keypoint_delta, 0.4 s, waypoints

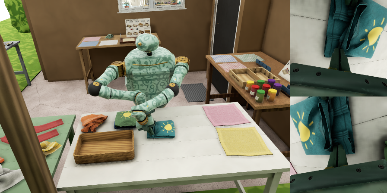R 2 903 1271, 39 91 -13, -92 39 1, 2. L -5 902 1148, 36 92 17, 93 -36 -6, 3. Base. Camera 1736, -2 48 88, 100 5 0

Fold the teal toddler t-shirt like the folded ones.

R495500502482507497490502497 L496500500482507501489502500 B500500500
